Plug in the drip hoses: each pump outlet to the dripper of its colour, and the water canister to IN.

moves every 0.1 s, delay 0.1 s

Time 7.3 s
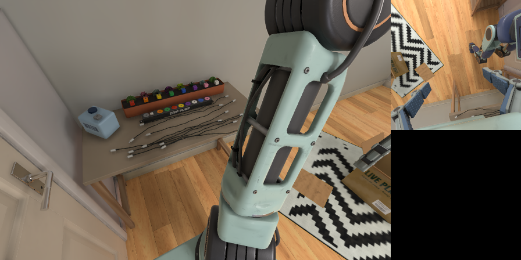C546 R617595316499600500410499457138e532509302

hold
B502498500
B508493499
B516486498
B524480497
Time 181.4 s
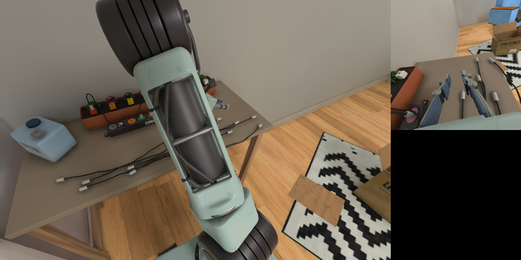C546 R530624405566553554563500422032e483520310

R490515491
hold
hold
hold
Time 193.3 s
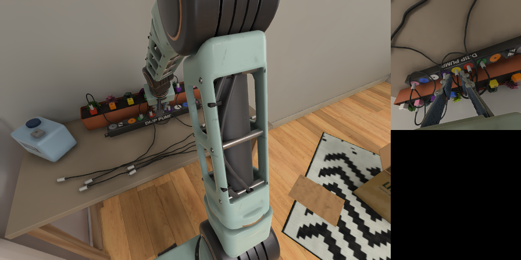C546 R463619399485585551407504464024e504508299

R516476488495489486500
R521478491495489485500
R523481493495489485500
R527485496495489486500
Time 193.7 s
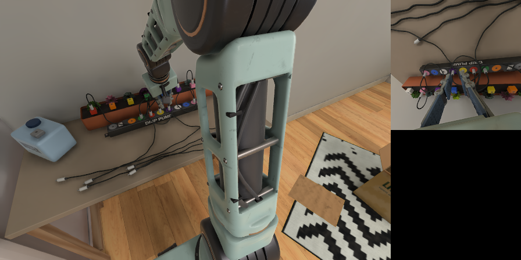C546 R471609394496590543417520448024e508506293

R529488498495489486500
R530490501495489486500
R531492502495489486500
R531494502496490486500
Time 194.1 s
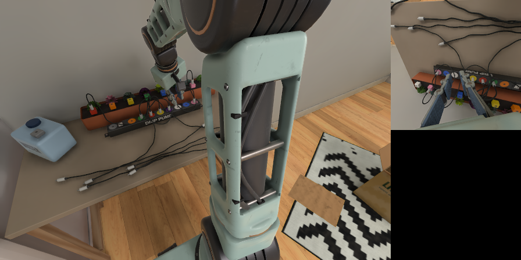C546 R483603393508593536433531433024e510505292

R532495503496490485500
R531496503495489485500
R531497504495489486500
R531498504495489486500
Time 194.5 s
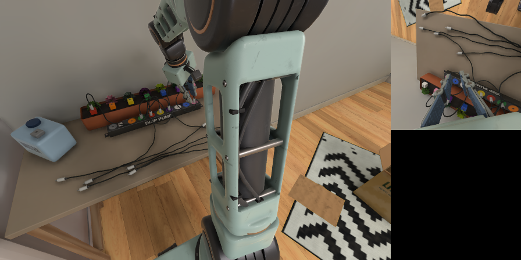C546 R497601394522592531453538420024e510506293

R531498504496490486500
R530499505496490486500
R531500505495489486500
R531501505495489486500
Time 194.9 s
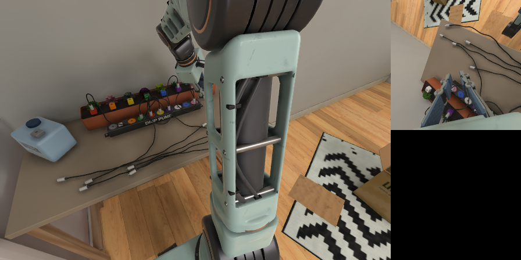C546 R511601396536589530476539411024e510506296

R531501504496489486500
R531501504496489486500
R531501505496490486500
R531503505495490485500
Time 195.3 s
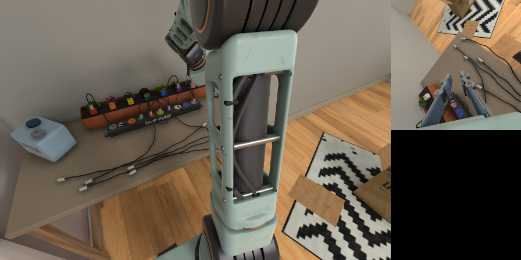C546 R525601398548582531499536407024e511507298

R531504505495489485500
R530505505496489486500
R531506505496489486500
R530507505496489486500
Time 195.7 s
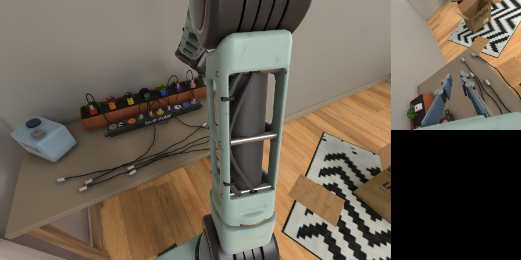C546 R539603400560573534522526406024e511508300

R530509505496489486500
R529514504495489486500
R526519502495489486500
R516524499496489487500
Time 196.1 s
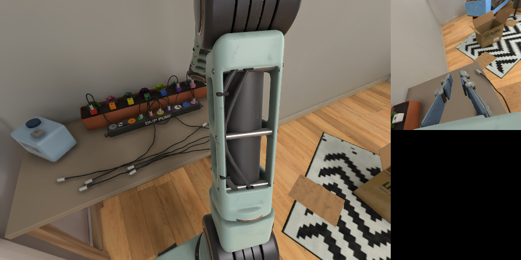C546 R552608402568562540542512410024e511509304

R506531495496490488508
R492537490497493491500
R483540487
R480535486500499499500
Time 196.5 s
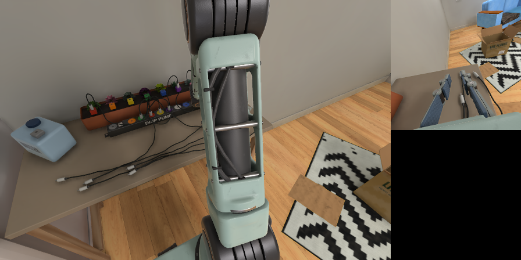C546 R553622399571553546554500416032e507514312

R482527488
R490513493
R496504498
hold
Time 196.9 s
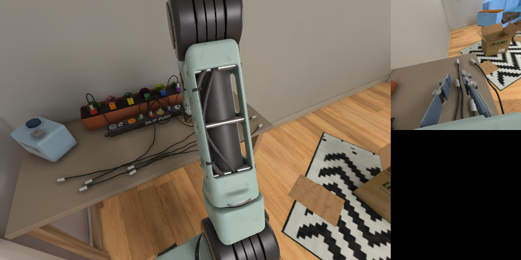C546 R547632395571553546554500416032e502518318

hold
R498504500499500501492
R495509500
R495512500
R498512500
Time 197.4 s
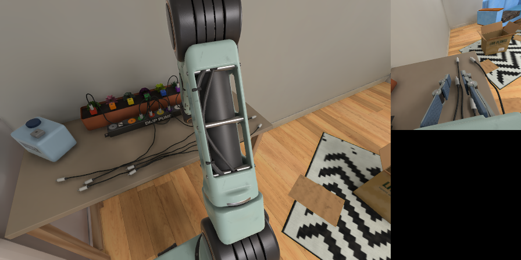C546 R546633395571554546554500416032e501519319

R500510500
R500506500500499500500
hold
hold
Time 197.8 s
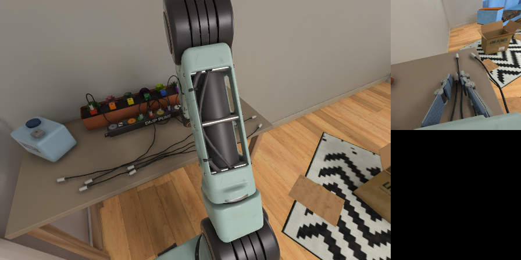C546 R545638395571553546555500416024e500522322

R500500500
R500500500500500500476
hold
hold
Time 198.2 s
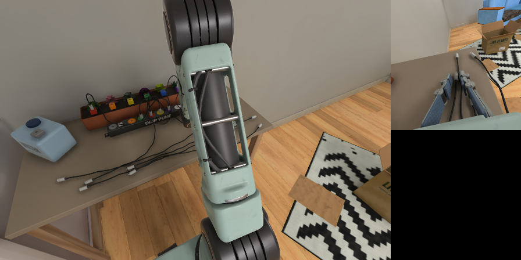C546 R545638395571554546555500417023e500522322

hold
hold
hold
hold
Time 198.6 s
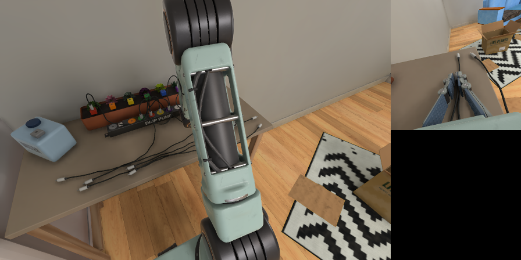C546 R545638395571553546555500417011e500522322

hold
R498496503
R496493505
R496498506
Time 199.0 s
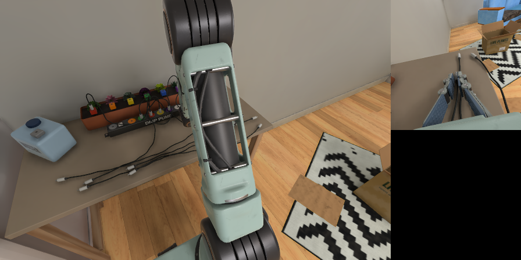C546 R544637395571554546555500417011e500521321

R496505506500500500510
R497506504501500500506
hold
R500500500
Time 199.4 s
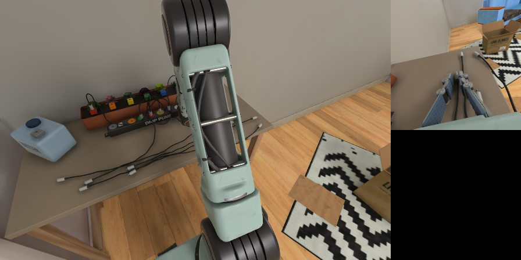C546 R543638397571553547555500416017e499523323

hold
R500502500
R500504500500500500483
hold
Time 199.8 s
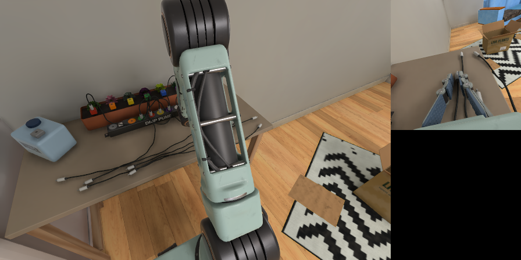C546 R543638397571553547555500416016e499523323

hold
hold
hold
hold
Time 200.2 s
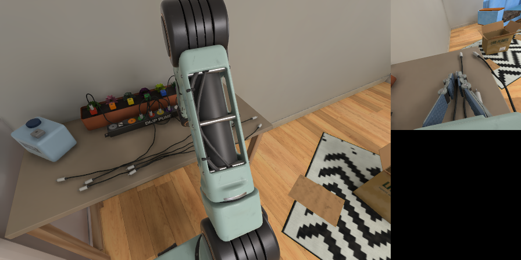C546 R543638397571553546555500416011e499523324

R498500504
R496498506
R496499507
R497501507500500500510
R498502505500500500507
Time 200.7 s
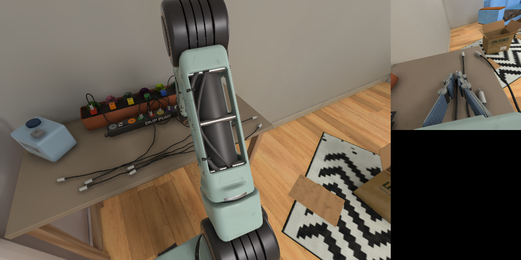C546 R542638399571553547555500416011e499523323

hold
R500499500
hold
R501501501
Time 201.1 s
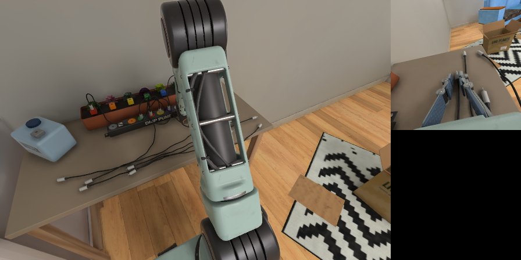C546 R542638400571553547555500416018e499524324

R503503502500500500482
hold
hold
hold
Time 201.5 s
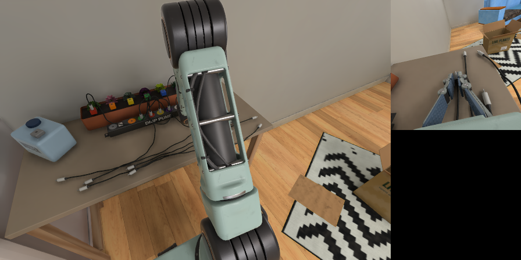C546 R542639401571553547555500416011e499524325

hold
hold
R499490500501502502500
R497479500502505505500
R494472499504508508500
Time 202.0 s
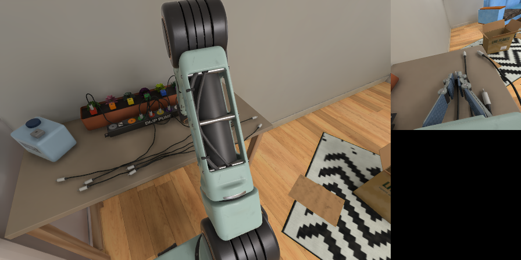C546 R542637401571554546554502416011e499523323

R491471499506511511500
R487473498506513512500
R482475498506513512500
R479477497507512512500
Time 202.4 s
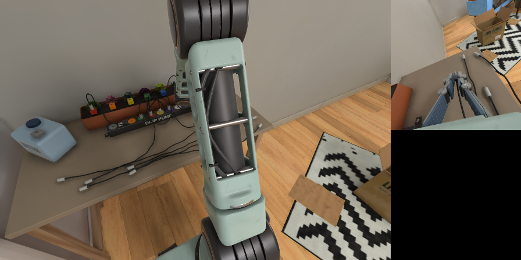C546 R538625400568561540539516409011e503516315

R476480496507512512500
R475483496506513512500
R473486497506513513500
R473488496506512513500
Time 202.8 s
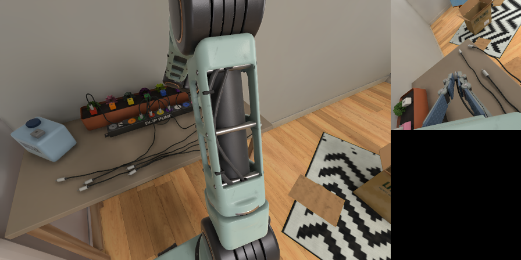C546 R526615399563571533514532406011e505512308

R473489496507512512500
R472491496507512512500
R472492496506512513500
R471493496506512513500
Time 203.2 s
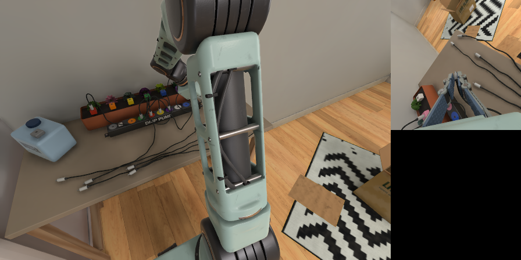C546 R515611397556577530493541409011e504511305

R471494496506512513500
R471495496506512512500
R471496496507513512500
R471497497507513513500
